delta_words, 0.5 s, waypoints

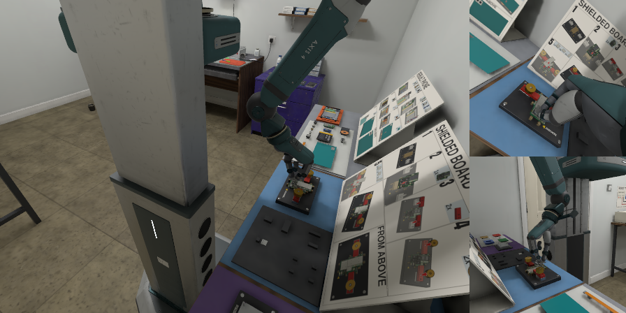R 198 427 512, 7 99 10, 88 -1 -47, 0, tips 15 38 124, 16 54 126, 6 44 66. Base. Camera 483, 2 58 81, 100 -4 0

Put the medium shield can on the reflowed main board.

R right 2 down 6 tipaway 0t501507498i501493497m500500500 B500500500
